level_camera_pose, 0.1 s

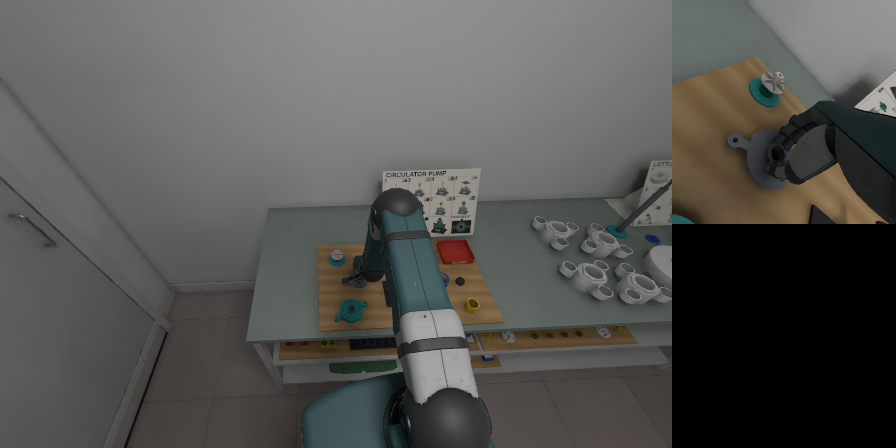R 89 947 606, 0 100 0, -9 0 100, 25, tips 15 26 125, 24 66 125, 7 67 126. Camera 1739, 0 73 68, 100 0 0
R522737402500600500491500600025t500500500i500500500m500500500

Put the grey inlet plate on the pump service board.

R522737401501600500492500600011t499509498i499496499m500496499
